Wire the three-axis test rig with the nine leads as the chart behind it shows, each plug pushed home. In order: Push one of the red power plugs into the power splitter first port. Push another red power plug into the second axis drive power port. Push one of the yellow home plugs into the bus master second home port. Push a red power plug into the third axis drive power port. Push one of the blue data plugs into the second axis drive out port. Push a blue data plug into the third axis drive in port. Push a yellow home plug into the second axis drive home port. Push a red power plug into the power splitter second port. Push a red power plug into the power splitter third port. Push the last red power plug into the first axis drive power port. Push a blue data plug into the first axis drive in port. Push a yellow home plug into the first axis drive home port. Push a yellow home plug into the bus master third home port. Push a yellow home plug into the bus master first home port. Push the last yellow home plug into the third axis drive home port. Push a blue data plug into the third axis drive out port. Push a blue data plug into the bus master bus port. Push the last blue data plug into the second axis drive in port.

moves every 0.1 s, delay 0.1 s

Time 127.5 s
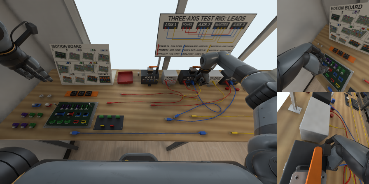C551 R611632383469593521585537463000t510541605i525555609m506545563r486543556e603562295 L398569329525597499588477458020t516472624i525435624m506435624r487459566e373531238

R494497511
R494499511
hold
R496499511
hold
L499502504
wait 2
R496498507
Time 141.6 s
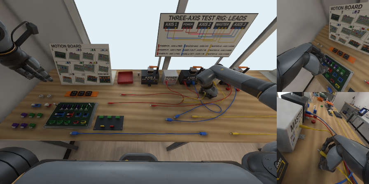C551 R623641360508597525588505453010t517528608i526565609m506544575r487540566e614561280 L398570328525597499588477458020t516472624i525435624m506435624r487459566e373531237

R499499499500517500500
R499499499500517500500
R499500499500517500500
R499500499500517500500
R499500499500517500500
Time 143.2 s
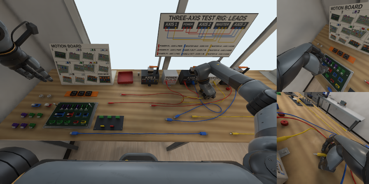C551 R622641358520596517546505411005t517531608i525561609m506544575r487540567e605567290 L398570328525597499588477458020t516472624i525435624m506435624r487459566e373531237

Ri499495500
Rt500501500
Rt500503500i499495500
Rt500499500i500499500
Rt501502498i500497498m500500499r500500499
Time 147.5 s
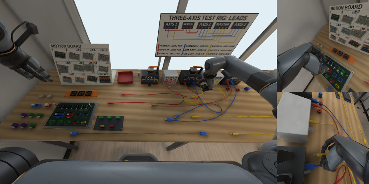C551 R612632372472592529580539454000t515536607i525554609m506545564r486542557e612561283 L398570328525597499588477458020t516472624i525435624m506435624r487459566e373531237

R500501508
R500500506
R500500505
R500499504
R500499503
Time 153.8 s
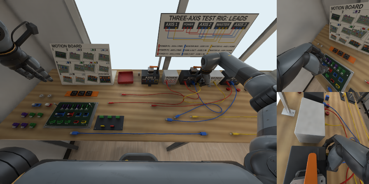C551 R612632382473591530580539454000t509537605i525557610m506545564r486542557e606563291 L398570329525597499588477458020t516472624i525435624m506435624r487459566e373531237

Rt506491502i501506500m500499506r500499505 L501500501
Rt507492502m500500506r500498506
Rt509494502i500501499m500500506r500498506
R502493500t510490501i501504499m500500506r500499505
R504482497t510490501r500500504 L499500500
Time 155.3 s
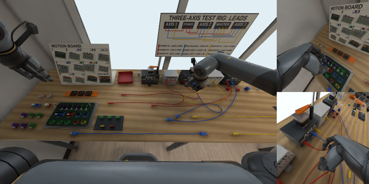C551 R577620359468593520594530514012t517527608i526566609m506544575r487540566e618553274 L398570328525597499588477458020t516472624i525435624m506435624r487459566e373531237

R434503498504477496500
R433503498503478496500
R433503500504478497500
R433504500504477497500
R433503499504477497500
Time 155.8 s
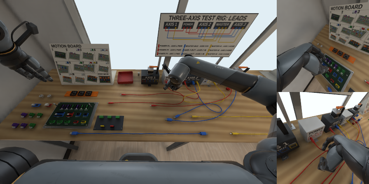C551 R541622359468594513582521554012t517527608i526566609m506544575r487540566e608561289 L398570328525597499588477458020t516472624i525435624m506435624r487459566e373531237

R434503499504478496500
R434503499504478496500
R434503500503478497500
R433503499504478497500
R434503499504478497500
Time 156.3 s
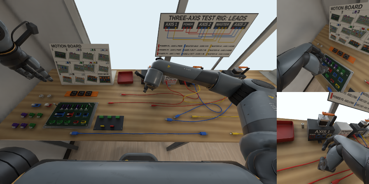C551 R505624358471596506554511583012t517527608i526566609m506544575r487540566e589566304 L398570328525597499588477458020t516472624i525435624m506435624r487459566e373531237

R442502499503480497500
R453501499503484497500e468505513
R467501499502489499500
R480501500502493500500
R491501500501496500500
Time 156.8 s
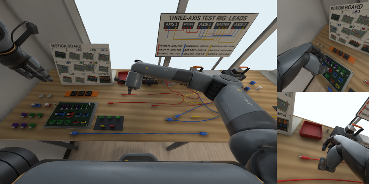C551 R482625358475597503531505595012t517527608i526566609m506544575r487540566e574568311 L398570328525597499588477458020t516472624i525435624m506435624r487459566e373531237

R497500500
hold
hold
hold
R495507500500502500500
R488514500500504500500
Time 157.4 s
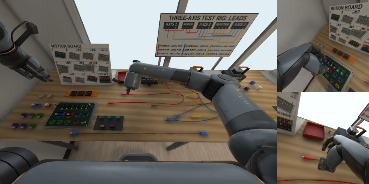C551 R481626358475597503530505595012t517527608i526566609m506544575r487540566e572568312 L398570329525597499588477458020t516472624i525435624m506435624r487459566e373531237

R482520501500504500500
R480522501500505500500
R482525501500504500500
R486526500501503500500
R493519500
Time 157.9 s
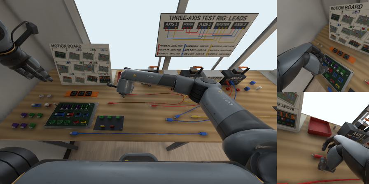C551 R472638359475597504537505593012t517527608i526566609m506544575r487540566e560574312 L398570328525597499588477458020t516472624i525435624m506435624r487459566e373531237

R498510500
hold
R500501500
Rt500501500i500498500
Rt501503499i500496499m500500497r500500497
Rt501506498i500493498
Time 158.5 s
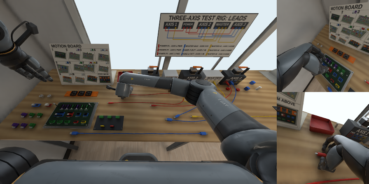C551 R471641359475597505538505593010t518528607i526564608m506544574r487540566e559575312 L398570329525597499588477458020t516472624i525435624m506435624r487459566e373531237

Rt501506498m500500497r500500497
Rt500503499i500498499m500500497r500500497
Rt499495502i500506502m500500503r500500503
Rt499497502i500500502
R501500500t499501502i500498502
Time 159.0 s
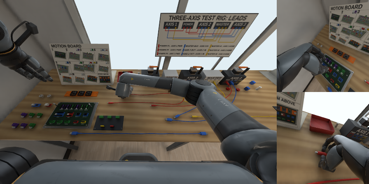C551 R471641359475597505538505593007t518530607i525563608m506544574r487540565e559575312 L398570329525597499588477458020t516472624i525435624m506435624r487459566e373531237

R503501500
Rt500505500i500495500
Rt500504500i500495500
Ri500495500
Rt500500499i500499499
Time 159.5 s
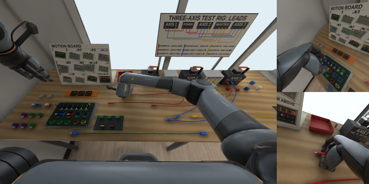C551 R471641359475597505538505593000t518534608i525557609m506544575r487540567e559575312 L398570329525597499588477458020t516472624i525435624m506435624r487459566e373531237

Rt500503498i500497497m500500497r500500498
Rt501506497i500494496r500500497
Rm500500497
Rt501507498m500500497r500500497
R501499500t501509497i499492496m500500497r500500497
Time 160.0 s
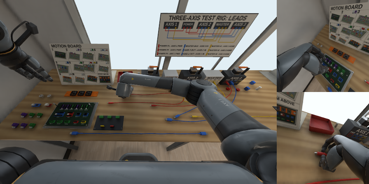C551 R471641359475597505538505593000t518534606i525556608m506544571r487540563e559575312 L398570329525597499588477458020t516472624i525435624m506435624r487459566e373531237

R501495500m500500497
R500488500m500500497r500500497
R500479500t502505498i500495498m500500497
R504468500499502501500t502504499i500496499m500500497r500500497e507491502
R510459499498505501500m500500497r500501497
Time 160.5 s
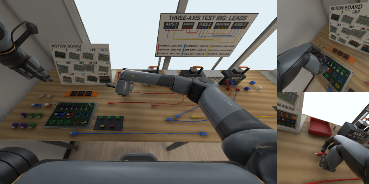C551 R472632359474597505538505592000t517535607i525556609m506544567r487540559e562572313 L398570328525597499588477458020t516472624i525435624m506435624r487459566e373531237

R521453500498511501500i500495497m500500497
R532450500497516502500t502506497i500494496m500501498r500501499
R543455499496521504500t502507497i500493496r500502499
R550462498495525504500t502508496m500501499
R555474498494527504500t502509496i499492496
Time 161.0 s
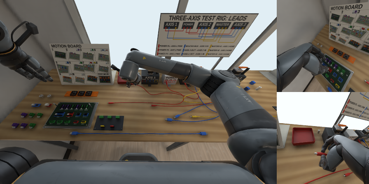C551 R490609358471595508565513575000t517535607i525556608m506545564r486543556e574563312 L398570329525597499588477458020t516472624i525435624m506435624r487459566e373531237

R557485498493528504500t502510496i499491495e533489489
R557493497493529504500e533489487
R558496497494529504500t502511496i499490495e533482485
R558497497494529504500e532479483
R558496497494529505500e531484480
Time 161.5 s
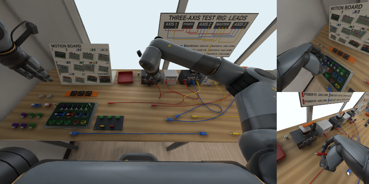C551 R521604357468594514591526531000t516536607i525556609m506545563r486543556e592555304 L398570329525597499588477458020t516472624i525435624m506435624r487459566e373531237

R558503497493529505500e531494477
R557513496493528504500
R552526496494526504500t504509496i500491495
R546539496495524503500t503505497i499494496
R538543496496520502500t503504498i499495497
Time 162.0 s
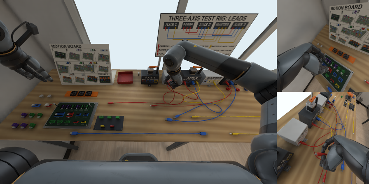C551 R549614355468593520592535481000t516535608i525556609m506545563r486543556e606557292 L398570329525597499588477458020t516472624i525435624m506435624r487459566e373531237

R529537497497514502500
R520527498498509502500t503506497
R512517499499506501500
R506508499500504500500
R502503499t501506498
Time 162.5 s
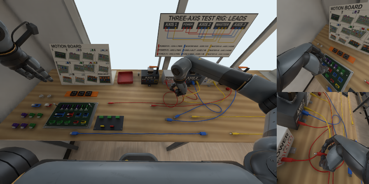C551 R559627354470593522586537464000t517534607i525556609m506545563r486543556e609561288 L398570328525597499588477458020t516472624i525435624m506435624r487459566e373531237

hold
hold
hold
hold
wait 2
R500500504
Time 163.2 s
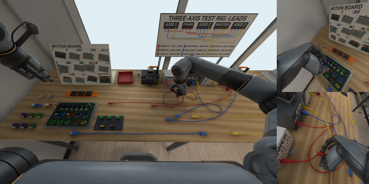C551 R559627354470593523586537464000t517535608i525556609m506545563r486543556e609561288 L398570328525597499588477458020t516472624i525435624m506435624r487459566e373531237

R500500508
R500500507
R501500504
hold
hold
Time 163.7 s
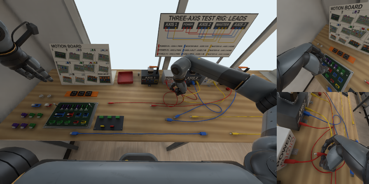C551 R559627357470593523586537464000t517535608i525556609m506545563r486543556e608561289 L398570328525597499588477458020t516472624i525435624m506435624r487459566e373531237

R500500500
hold
hold
R500503508502502500500
R500507516504504500500
R500510525503503500500
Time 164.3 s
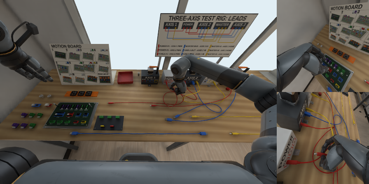C551 R559628360470592526585538463000t517535608i525556609m506545563r486543556e606562291 L398570329525597499588477458020t516472624i525435624m506435624r487459566e373531237

R501511532t502507497i500494497
R500509531i500493496
R500505525t502508496
R500502518t502509496i499491495
R500501512t502510495
